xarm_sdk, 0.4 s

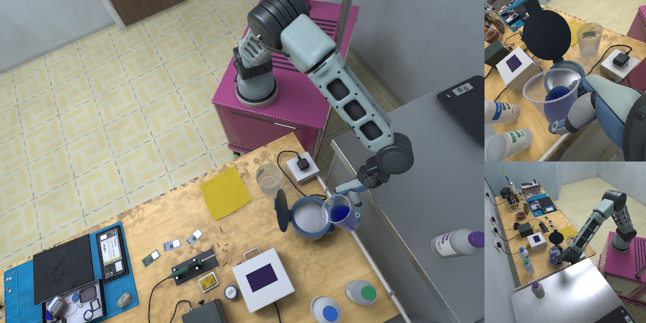R 764 392 148, 77 22 -60, -16 -84 -52, 55, tips 12 5 105, 18 74 105, 3 72 106, -10 69 102, -23 71 92. Camera 994 288 959, -33 -26 -91, -35 93 -14
arm.set_servo_cartesian([764.4, 392.2, 147.6, -139.1, -37.9, -38.5])
arm.set_gripper_position(583)
arm.move_thumb(12.5, 5.5, 104.8)
arm.move_index(17.8, 74.3, 105.5)
arm.move_middle(3.1, 72.4, 105.6)
arm.move_ring(-10.4, 69.1, 102.2)
arm.move_little(-23.1, 70.6, 92.0)

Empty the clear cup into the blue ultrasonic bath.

arm.set_servo_cartesian([763.7, 392.3, 148.6, -139.1, -37.8, -38.4])
arm.set_gripper_position(430)
arm.move_thumb(13.7, 22.9, 103.8)
arm.move_index(17.7, 63.9, 105.3)
arm.move_middle(3.3, 65.2, 104.9)
arm.move_ring(-10.4, 68.8, 102.2)
